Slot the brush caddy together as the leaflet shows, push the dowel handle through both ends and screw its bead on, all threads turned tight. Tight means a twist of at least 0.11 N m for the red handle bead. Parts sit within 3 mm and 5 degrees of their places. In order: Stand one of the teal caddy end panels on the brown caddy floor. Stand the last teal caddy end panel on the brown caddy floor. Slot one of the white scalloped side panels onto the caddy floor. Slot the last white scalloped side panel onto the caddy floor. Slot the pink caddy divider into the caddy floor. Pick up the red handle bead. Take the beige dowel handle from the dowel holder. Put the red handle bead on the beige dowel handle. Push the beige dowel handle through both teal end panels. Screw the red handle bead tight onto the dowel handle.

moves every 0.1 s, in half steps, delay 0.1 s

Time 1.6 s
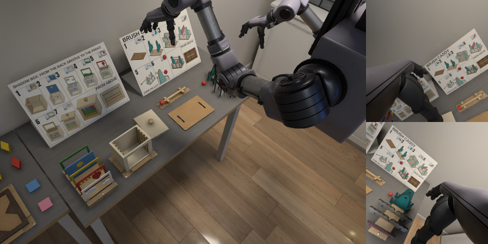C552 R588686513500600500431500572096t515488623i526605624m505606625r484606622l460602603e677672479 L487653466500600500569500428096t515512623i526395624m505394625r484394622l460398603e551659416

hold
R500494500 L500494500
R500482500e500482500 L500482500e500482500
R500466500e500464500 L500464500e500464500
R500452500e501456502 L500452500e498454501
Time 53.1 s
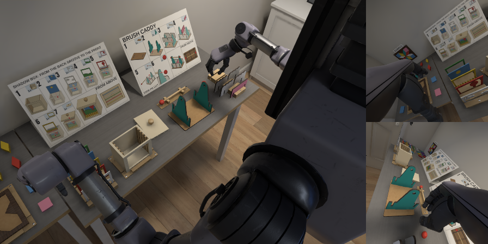C552 R549713485492600499401492490020t515529624i522564625m505564625r489540565l473537559e613653422 L413687333501600500578500437096t515512623i526395624m505394625r484394622l460398603e494672279

R543540548500562500500
R543538550501562498500
R543540550501562498500
R543540548502562499500
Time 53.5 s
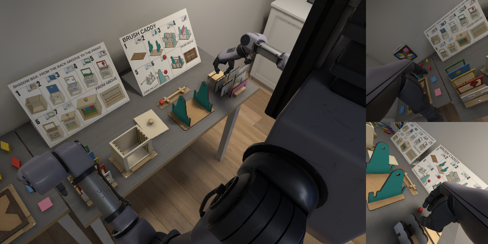C552 R558721496493600501407493536020t515529624i522564625m505564625r489540566l473537559e619654419 L413687333500600500578500437096t515512623i526395624m505394625r484394622l460398603e494672279

R539544543501558498500
R533546536501548498500
R517546524503530497500
R507546510503514497500
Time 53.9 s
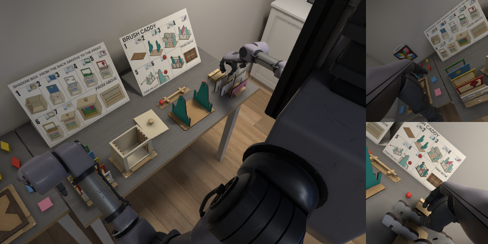C552 R566730505495600504428494569020t515529624i522564625m505564625r489540566l473537559e615657416 L413687333500600500578500437096t515512623i526395624m505394625r484394622l460398603e494672279

R502544501
R500536500
R500520500
R500506500500500500500
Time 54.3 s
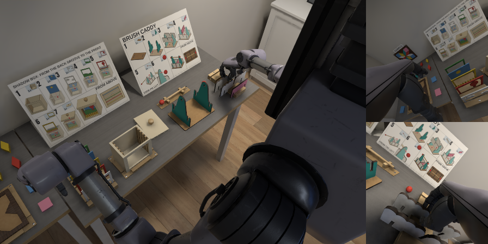C552 R566739506496600505430494571020t515529624i522564625m505564625r489540566l473537559e608659417 L413687333500600500578500437096t515512623i526395624m505394625r484394622l460398603e494672279

hold
hold
Ri500498500m500499500
Rt500504500i500495500m500496500
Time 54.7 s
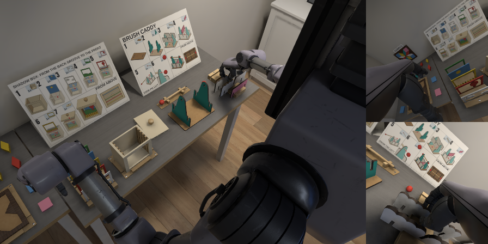C552 R567739506495600505430494571020t515529624i522564625m505564625r489540566l473537559e607659417 L413687333500600500578500437096t515512623i526395624m505394625r484394622l460398603e494672279

Rm500496500
Ri500495500m500495500
Rt500503500i500495500m500495500
Rt500503501i499495500m500495500
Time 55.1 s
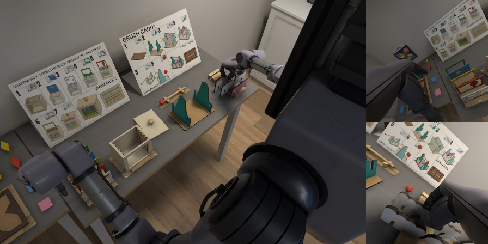C552 R567739506496600505430494571011t515533624i521558625m505559625r489540566l473537559e607659417 L413687333500600500578500437096t515512623i526395624m505394625r484394622l460398603e494672279

Ri499494500m500495500
Rt500504500i500495500m500495500
Rt500506500i500497500m500495500
Rt501512496i500494497m500496497
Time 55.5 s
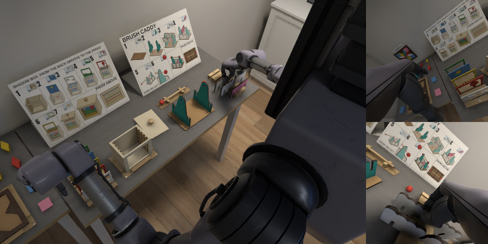C552 R567739506495600505430494571003t514535625i521553626m505553626r489540566l473537559e607659417 L413687333500600500578500437096t515512623i526395624m505394625r484394622l460398603e494672279

Rt503522491i499489495m500492495r500500497l500500498
Rt504530485i499484492m500488492
R499496502r500500497l500500497
R501478502t504528487i499483493m500486493r500500497
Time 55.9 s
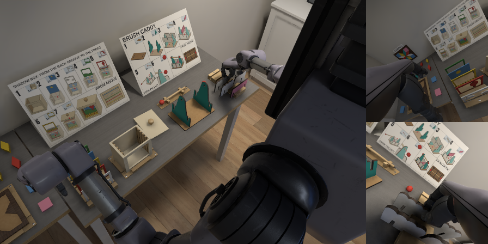C552 R567739506496600504430494571000t514538624i521553625m505553625r489540563l473537557e607659417 L413687333500600500578500437096t515512623i526395624m505394625r484394622l460398603e494672279

R501456502l500500498
R498438501r500500497l500500498
R488424501500502500500
R478412502500504500500m500487492r500501497l500501498
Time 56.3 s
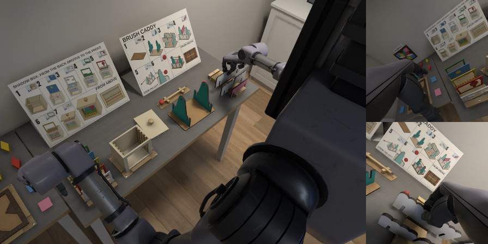C552 R566728506496600505430494572000t514538624i521553626m505553625r489540559l473537554e614658416 L413687333500600500578500437096t515512623i526395624m505394625r484394622l460398603e494672279

R469410500
R452420485500502500500
R436442464498504501500r500501499l500501498
R426470444
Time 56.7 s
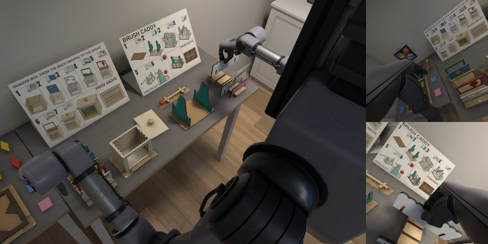C552 R557710504496600505432493573000t514538624i521553626m505553625r488541557l473538553e620656416 L413687333500600500578500437096t515512623i526395624m505394625r484394622l460398603e494672279

R421488435
R420498431
R420500431t505529487i499483492r500501499l500501500
R423502433
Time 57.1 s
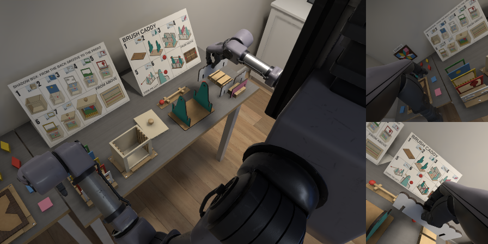C552 R540707490496600505433494574000t514538624i521553626m505553625r488542556l472539551e612664408 L413687333500600500578500437096t515512623i526395624m505394625r484394622l460398603e494672279

R425502434
R423500433
R423500433
R426508436
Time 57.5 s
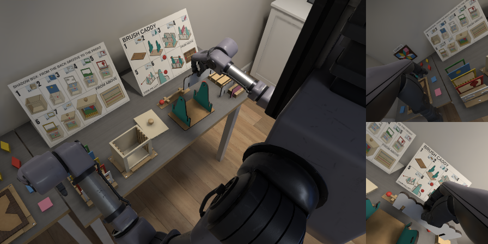C552 R523707474496600505433494574000t514538624i521552626m505553625r488543556l472540551e597672396 L413687333500600500578500437096t515512623i526395624m505394625r484394622l460398603e494672279

R434516442
R456538461
R481556483
R496556495
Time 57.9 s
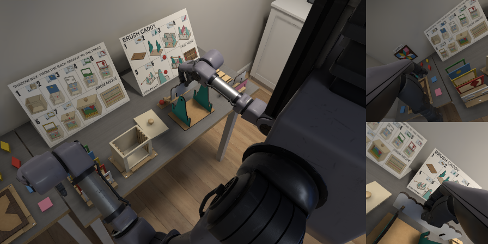C552 R511713464496600504433494574000t514538624i521552626m505553625r488543556l472540551e584675385 L413687333500600500578500437096t515512623i526395624m505394625r484394622l460398603e494672279

R499544498
R500522500
R501508502
hold
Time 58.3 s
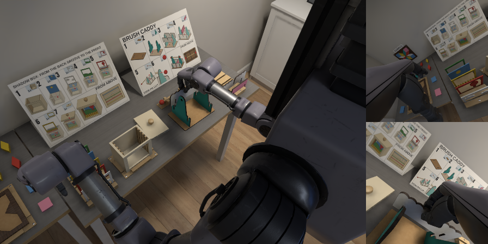C552 R511721463496600504433494574000t514538624i521552626m505553625r488543556l472540551e583675383 L413687333500600500578500437096t515512623i526395624m505394625r484394622l460398603e494672279

hold
R500506500502498501500
R500514500505498503500
R502520499
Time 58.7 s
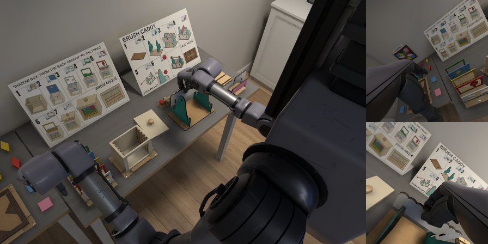C552 R511722464495600505432493573000t514538624i521552626m505553625r488543556l472540551e583675383 L413687333500600500578500437096t515512623i526395624m505394625r484394622l460398603e494672279

R500522500
R499528502
R501534502
R500536500
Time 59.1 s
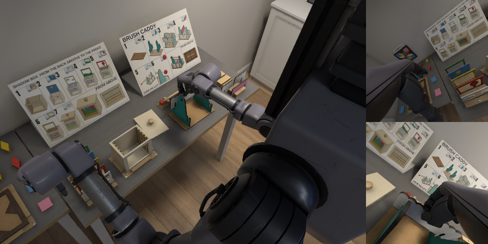C552 R511728464494600506432492573000t514538624i521552626m505553625r488543556l472540551e583675383 L413687333500600500578500437096t515512623i526395624m505394625r484394622l460398603e494672279

R500536500
R500534500
R502532499
R500526500
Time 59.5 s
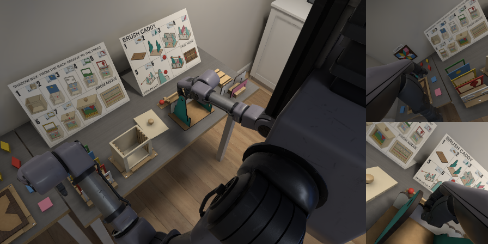C552 R511736464494600506432492573000t514538624i521552626m505553625r488543556l472540551e582675383 L413687333500600500578500437096t515512623i526395624m505394625r484394622l460398603e494672279

R500518500
R500510500
hold
hold
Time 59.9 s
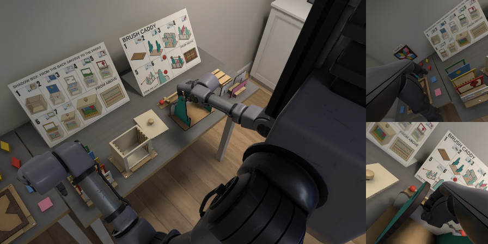C552 R511739464494600506432491573000t514538624i521552626m505552625r488543556l472540551e581674383 L413687333500600500578500437096t515512623i526395624m505394625r484394622l460398603e494672279

R499500498t504522491i499487494m500490494
Rt501508498i500496499m500497499
R500498500t500499500i500501500m500501500
hold
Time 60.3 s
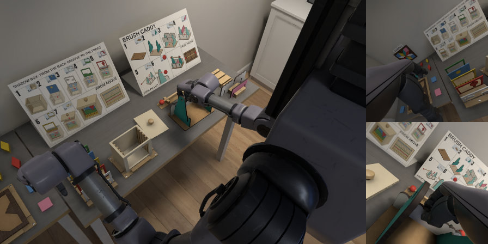C552 R511739464494600506432492573002t514537624i521553626m505553625r488543556l472540551e581674383 L413687333500600500578500437096t515512623i526395624m505394625r484394622l460398603e494672279

R500498500
R500492500t500500499i500501500m500501500
R500474500t500498500i500503500m500503500
R500454500t500494500i501509500m500507500r500499503l500499502
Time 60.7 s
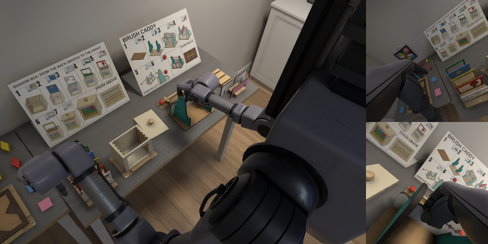C552 R511738464494600506432492573005t514535624i521555626m505555625r488543556l472540551e581675383 L413687333500600500578500437096t515512623i526395624m505394625r484394622l460398603e494672279

R500434500t501492500i501510500m500509500r500498506l500499504
R500418500t501496500i501507499r500497507l500499504
R501412502m500503500r500498506l500499505
R505414503t500501500r500499504l500499504
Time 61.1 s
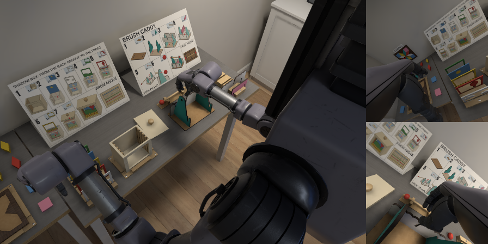C552 R511722464494600507432491573021t515528624i522564625m505564625r489540562l473539555e584675382 L413687333500600500578500437096t515512623i526395624m505394625r484394622l460398603e494672279

R523426514r500500503l500499503
R547444526
R574472541i500499500
R589492550498498501500
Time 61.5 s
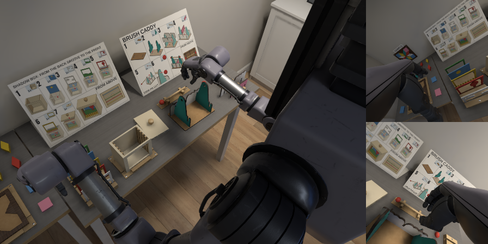C552 R518707468494600507432491573020t515529624i522565625m505564625r489540566l473538559e589675387 L413687333500600500578500437096t515512623i526395624m505394625r484394622l460398603e494672279

R594502552
R596506552
R591520549
R588532548499498498500
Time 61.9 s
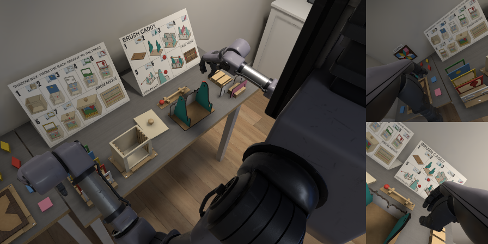C552 R539708479494600506432492573020t515529624i522564625m505564625r489540566l473538559e612669399 L413687333501600500578500437096t515512623i526395624m505394625r484394622l460398603e494672279

R586544548
R586552548
R582554545
R581554544500500500500
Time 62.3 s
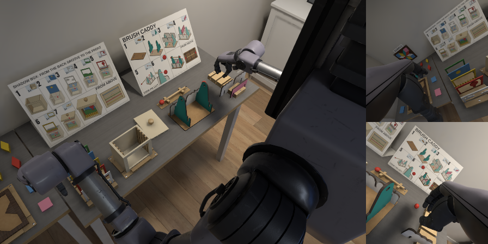C552 R558719490495600505431493572020t515529624i522564625m505564625r489540566l473538559e625662406 L413687333500600500578500437096t515512623i526395624m505394625r484394622l460398603e494672279

R574552539
R564554536
R537550521
R515546508
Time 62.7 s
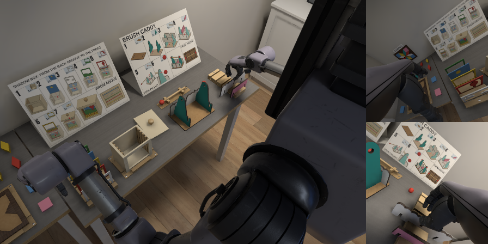C552 R573730498495600505431493572020t515529624i522564625m505564625r489540566l473538559e627658410 L413687333500600500578500437096t515512623i526395624m505394625r484394622l460398603e494672279

R502540501
R500536500
R500520500
R499506498500498500500
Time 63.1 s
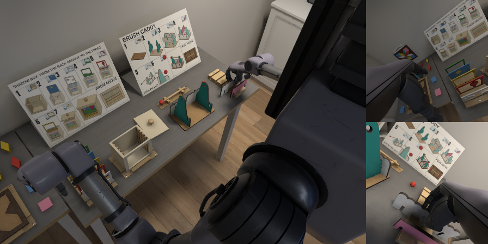C552 R574739499495600505431493572020t515529624i522564625m505564625r489540566l473538559e621660411 L413687333500600500578500437096t515512623i526395624m505394625r484394622l460398603e494672279

hold
hold
Rt500501500m500498500
Rt500504500i500497500m500495500
Rt500504500m500495500
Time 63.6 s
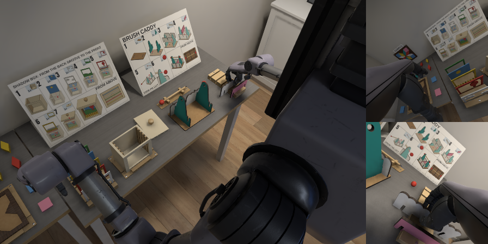C552 R574739499495600505430493571019t515530624i522564625m505563625r489540566l473538559e621660411 L413687333500600500578500437096t515512623i526395624m505394625r484394622l460398603e494672279

Rt500504500i500497500m500495500
Rt500504500i500497500m500495500
Rt500504500i500496500m500495500
Rt500504500m500495500
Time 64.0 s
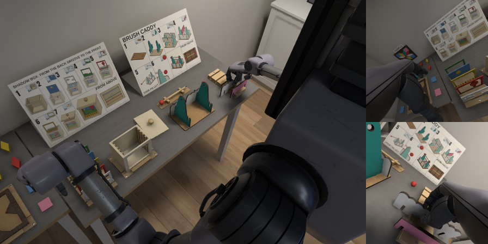C552 R574739499495600505430493571008t515535624i522560625m505556625r489540566l473538559e621660411 L413687333500600500578500437096t515512623i526395624m505394625r484394622l460398603e494672279

Rt500504500i500496500m500495500
Rt500499500i500496500m500500499
Ri500496500
Ri500496500
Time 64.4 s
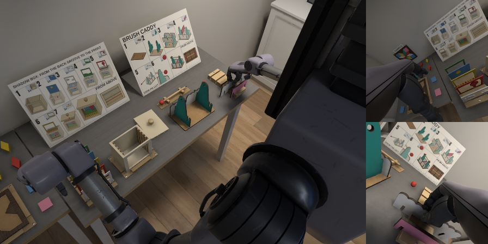C552 R574739499495600505430493571004t515535625i521555625m505555626r489540566l473538559e621660411 L413687333500600500578500437096t515512623i526395624m505394625r484394622l460398603e494672279

Rt500506498i500499499m500497499
Rt502518494i500494497m500492497r500500498l500500499
Rt503528489i499489495m500488494r500500497l500500497
R500496500t504529487i499486494m500486492r500500497
